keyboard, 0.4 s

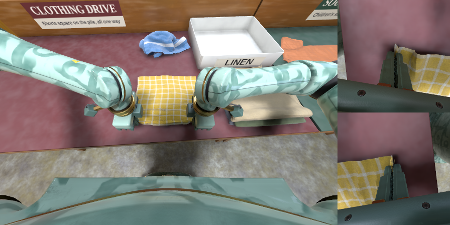R 100 393 169, 0 100 5, -1 5 -100, 2. L -126 393 168, 0 100 4, 1 -4 100, 2. Base. Head 0 62. Camera 406, 0 88 47, 100 0 0

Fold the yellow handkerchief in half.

R> a2 r12 w4 L> d2 r11 w5 k1 e1 l1 x2
